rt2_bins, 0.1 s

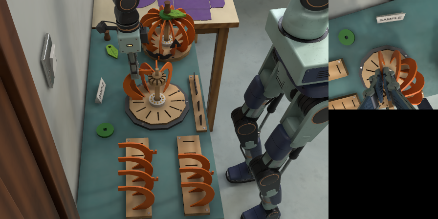R 550 -14 958, -5 0 -100, -14 -99 1, 3. Base. Camera 641 892 1848, -13 -63 -76, -98 19 1

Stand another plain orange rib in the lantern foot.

0 128 128 127 130 130 128 255 128 128 128
